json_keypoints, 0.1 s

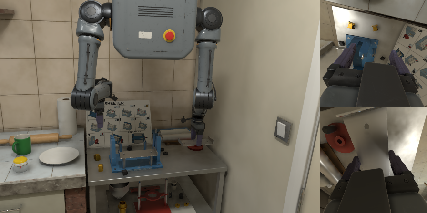R 317 -317 85, 0 0 -100, -99 -13 0, 80. L 286 249 219, 0 0 -100, 99 13 0, 94. Base. Camera -1206 132 761, 95 -14 -29, -13 -99 4
{"right": {"points": [317.1, -316.9, 205.0, 366.5, -310.5, 85.0, 267.8, -323.3, 85.0]}, "left": {"points": [286.0, 248.4, 339.4, 342.4, 256.4, 219.3, 229.4, 241.2, 219.4]}, "base": [0.0, 0.0, 0.000]}

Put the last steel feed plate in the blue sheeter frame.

{"right": {"points": [317.2, -317.1, 205.6, 361.8, -311.3, 85.6, 272.7, -322.7, 85.6]}, "left": {"points": [286.2, 248.3, 339.4, 342.6, 256.3, 219.4, 229.6, 241.1, 219.4]}, "base": [2.0, 0.4, 0.000]}
